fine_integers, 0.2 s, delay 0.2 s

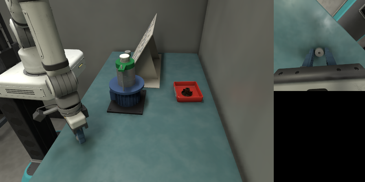R 306 -251 14, 0 0 -100, -72 69 0, 30. Base. Camera 581 -628 491, -14 81 -57, 99 15 -3
30594,-25123,1439,12321,-28890,47,3020,0,0,0

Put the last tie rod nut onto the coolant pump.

30601,-25129,1440,12324,-28894,59,0,11,4,0
